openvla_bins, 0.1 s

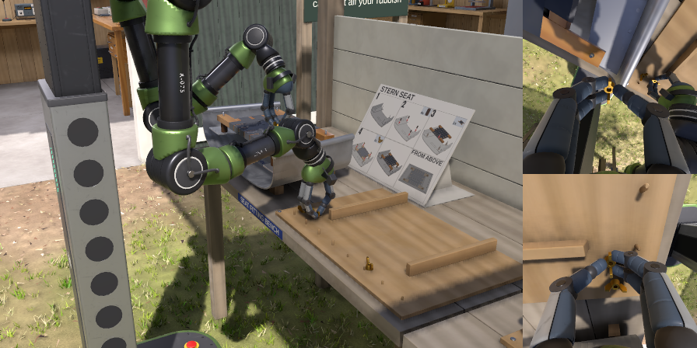R 146 99 1447, -1 94 33, -88 14 -45, 4, tips 0 -13 145, 12 9 146, -12 8 146. L 47 -147 1533, 1 94 35, 76 22 -62, 4, tips 0 12 145, 12 -9 146, -12 -9 146. Base. Camera 1401, -2 -93 -36

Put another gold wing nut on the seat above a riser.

130 115 132 128 129 128 0 128 128 128 128 128 128 128 128 128 129 121 146 129 119 125 0 128 128 128 128 128 128 128 128 128 128 128 128
